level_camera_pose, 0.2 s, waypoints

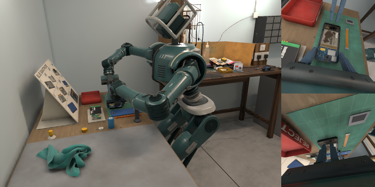R -197 444 1265, 14 82 -56, 97 1 26, 13. L -162 462 1132, -18 70 69, 97 0 25, 73. Base. Camera 480, -1 33 94, 100 4 0
R451611566514582444597501526013 L460616533482570569597500525073 B500500500

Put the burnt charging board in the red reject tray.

R451615563515582445596501527013 L460617533482571568597501525063 B500499500
